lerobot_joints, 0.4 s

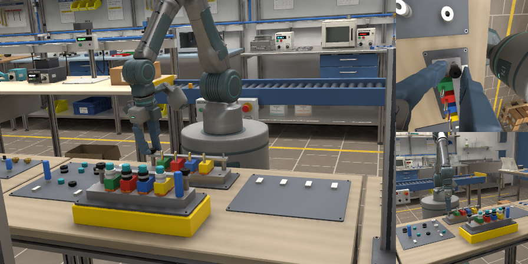R joints 25 17 123 1 49 -86, 386 -166 84, -13 8 -99, -85 51 16, 32. Torso joints 115. Base. Camera 1765 273 496, -95 -20 -25, -19 98 -6
{"j1.pos": 25.5, "j2.pos": 17.3, "j3.pos": 122.8, "j4.pos": 1.1, "j5.pos": 48.7, "j6.pos": -85.5, "grip.pos": 36, "t1.pos": 114.8, "forward.pos": 0.0, "left.pos": 0.0, "turn_left.pos": 0.0}

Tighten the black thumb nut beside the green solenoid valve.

{"j1.pos": 22.6, "j2.pos": 16.7, "j3.pos": 123.7, "j4.pos": -8.7, "j5.pos": 46.5, "j6.pos": -128.8, "grip.pos": 36, "t1.pos": 114.8, "forward.pos": -0.1, "left.pos": 0.0, "turn_left.pos": 0.0}
